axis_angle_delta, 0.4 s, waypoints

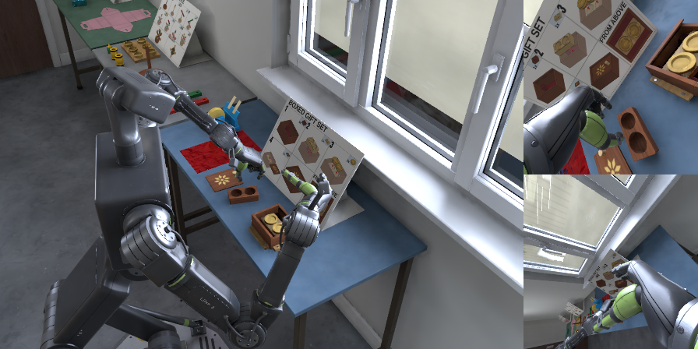R 444 -73 410, -15 99 3, 88 15 -44, 96, tips 15 -12 123, 21 106 124, 4 106 125, -13 107 122, -28 104 102. L 382 335 89, -7 13 -99, -100 -2 6, 34, tips 15 -13 124, 15 -80 126, 6 -43 74, -10 -40 66, -22 -39 60. Base. Camera 106 -1071 1268, 17 76 -63, 97 -22 0

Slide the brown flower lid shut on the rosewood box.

right position: 0.0 0.1 0.0
left position: -3.0 11.8 -3.0; rotation: 0.89 0.02 0.46 21.2; gripper: 3.4; thumb: 0.0 0.0 0.0; index: 0.0 0.0 0.0; middle: -0.1 0.0 0.0; ring: 0.0 0.0 0.0; little: 0.0 0.0 0.0
base: 0.0 0.0 0.0
